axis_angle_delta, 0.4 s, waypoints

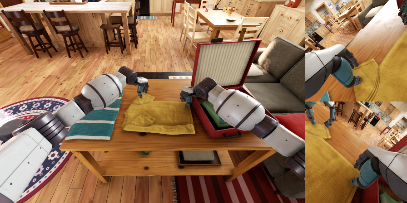R 817 -222 816, 2 1 -100, 98 19 2, 38, tips 21 29 154, 30 87 155, 6 87 154. L 912 70 818, 2 0 -100, -90 44 -2, 38, tips 21 -29 153, 30 -87 154, 6 -88 154. Base. Head 0 45. Camera 195 0 1449, 71 0 -71, 0 -100 0

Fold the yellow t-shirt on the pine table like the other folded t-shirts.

right position: 0.0 0.0 -1.5; gripper: 3.7; thumb: 0.0 0.0 0.0; index: 0.0 -0.1 0.0; middle: 0.0 0.0 0.1
left position: -0.1 -0.1 -1.5; gripper: 3.8; thumb: 0.0 0.0 0.0; index: 0.0 0.0 0.0; middle: 0.0 0.0 0.0
base: 0.0 0.0 0.0
